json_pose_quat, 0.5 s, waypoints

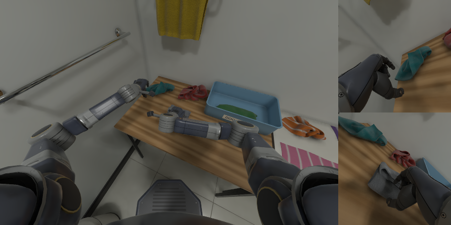R 507 -35 46, 19 -8 -98, 91 -37 21, 28, tips 15 17 124, 15 77 125, 6 43 74, -10 40 66, -21 39 60. L 672 147 122, 40 -6 -91, -91 13 -41, 39, tips 15 -9 124, 15 -84 125, 7 -43 75, -10 -41 66, -21 -39 60. Base. Head 0 52. Camera 109 1 616, 61 0 -79, 0 -100 0
{"right": {"position": [0.507, -0.035, 0.046], "rotation": [0.087, 0.825, 0.556, 0.057], "gripper": 0.028, "thumb": [0.015, 0.017, 0.124], "index": [0.015, 0.077, 0.125], "middle": [0.006, 0.043, 0.074], "ring": [-0.010, 0.040, 0.066], "little": [-0.021, 0.039, 0.060]}, "left": {"position": [0.672, 0.147, 0.122], "rotation": [0.136, -0.642, 0.738, -0.157], "gripper": 0.039, "thumb": [0.015, -0.009, 0.124], "index": [0.015, -0.084, 0.125], "middle": [0.007, -0.043, 0.075], "ring": [-0.010, -0.041, 0.066], "little": [-0.021, -0.039, 0.060]}, "base": [0.000, 0.000, 0.000], "head": [0.000, 0.908]}

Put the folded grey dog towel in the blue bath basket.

{"right": {"position": [0.509, -0.035, 0.046], "index": [0.014, 0.076, 0.125], "little": [-0.021, 0.039, 0.059]}, "left": {"gripper": 0.040, "little": [-0.022, -0.039, 0.060]}}
